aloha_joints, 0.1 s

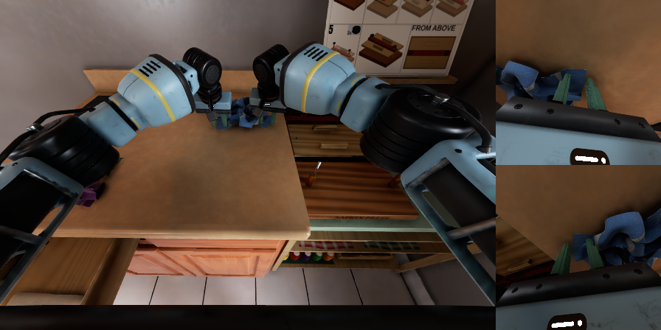R joints 124 2 -92 43 80 -80 53, 721 -68 918, 30 -5 -95, 20 98 1, 29. L joints 115 12 -72 55 66 -85 36, 713 102 916, 31 -4 -95, 9 100 -2, 29. Torso joints 360. Base. Head 0 49. Camera 208 0 1259, 66 0 -75, 0 -100 0
[2.000, 0.202, -1.264, 0.968, 1.148, -1.483, 0.636, 0.26, 2.159, 0.040, -1.612, 0.750, 1.396, -1.389, 0.929, 0.26, 0.360, 0.000, 0.000, 0.000, 0.001, 0.848]

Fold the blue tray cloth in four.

[1.997, 0.200, -1.265, 0.963, 1.146, -1.480, 0.634, 0.26, 2.156, 0.036, -1.612, 0.740, 1.396, -1.386, 0.924, 0.26, 0.360, 0.000, 0.000, 0.000, 0.003, 0.848]
